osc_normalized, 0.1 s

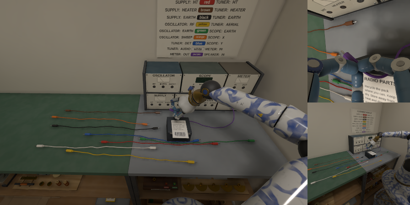R 572 51 117, 39 43 -81, -51 -63 -58, 2, tips 0 -9 130, 8 2 133, -9 3 132. Base. Head 1 39. Camera 26 153 619, 78 2 -63, 2 -100 0

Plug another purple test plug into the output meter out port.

[-0.043, -0.170, 0.019, 0.003, -0.013, -0.088, 1.00, 0.000, 0.000, 0.000, -0.007, -0.001, -0.005, 0.006, -0.007, -0.005, 0.000, 0.000, 0.000, 0.000, 0.000]
